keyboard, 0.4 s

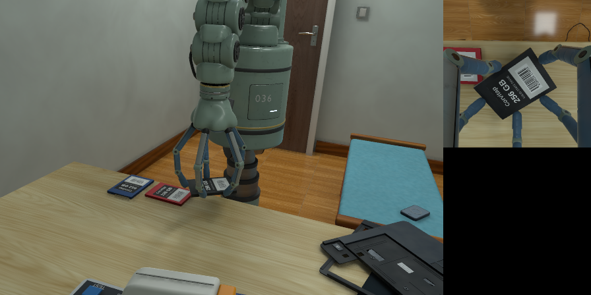R -7 362 677, 0 100 0, 25 0 -97, 73, tips 0 -46 192, 56 -18 191, 24 34 191, -24 33 192, -53 -17 192. Camera 429, 2 37 93, 100 -4 0

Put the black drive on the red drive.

> a64 f1 w34 e25 x15
